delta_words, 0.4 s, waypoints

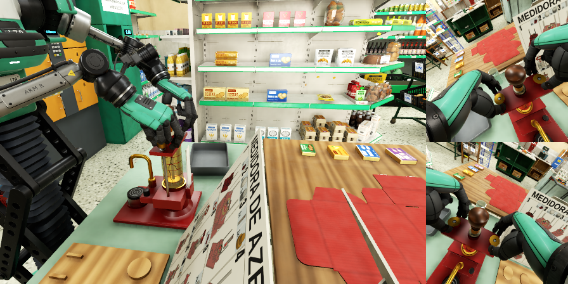R -123 239 530, 4 97 26, 99 0 -16, 31, tips 15 22 125, 24 68 125, 6 68 125, -10 40 66, -22 39 60. L -105 240 639, -5 97 -25, -98 0 17, 32, tips 15 -21 125, 24 -68 125, 6 -68 125, -10 -40 66, -21 -39 60. Camera 1255, -1 41 91, 100 1 0

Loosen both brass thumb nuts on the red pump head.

R down 1 away 1 tipnear 6 ccw 12 tipright 1 open 12t500496499i500508500m500508500r500500501l500500500 L down 1 tipaway 6 cw 13 tipright 3 open 10t501502499i500492500m500492500l500500500
